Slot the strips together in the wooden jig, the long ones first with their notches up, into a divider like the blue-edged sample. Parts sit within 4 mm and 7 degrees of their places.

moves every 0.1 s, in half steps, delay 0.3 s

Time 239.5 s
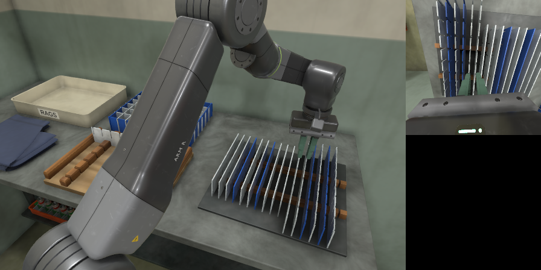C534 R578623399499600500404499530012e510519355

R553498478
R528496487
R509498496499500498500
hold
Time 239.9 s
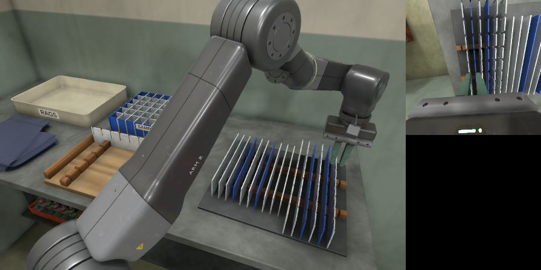C534 R596623393499600500408499539012e521526353

hold
hold
hold
hold
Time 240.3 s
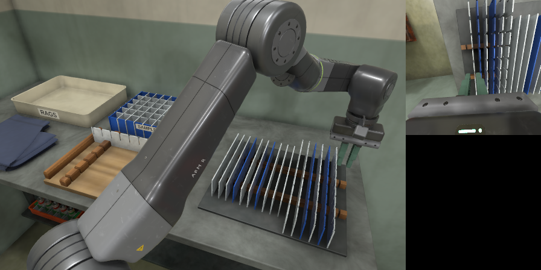C534 R597623393500600500408500539012e521527354

R493498500
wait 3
R497514500
R497532500
R497558500
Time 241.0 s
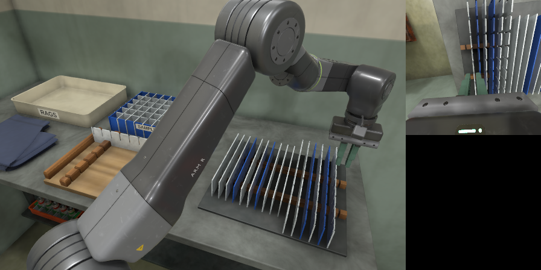C534 R597623393500600500408500539012e521527354

R499574498
R499568498
R496554498
R496540498
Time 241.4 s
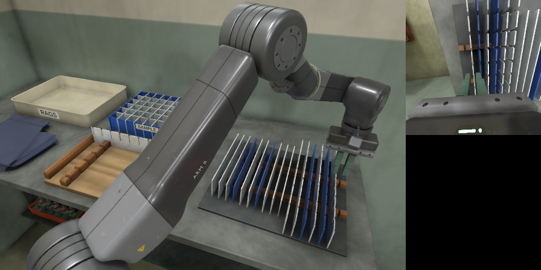C534 R597635393500600500408500539012e524532356

R497530500
R497514500
hold
R499496498
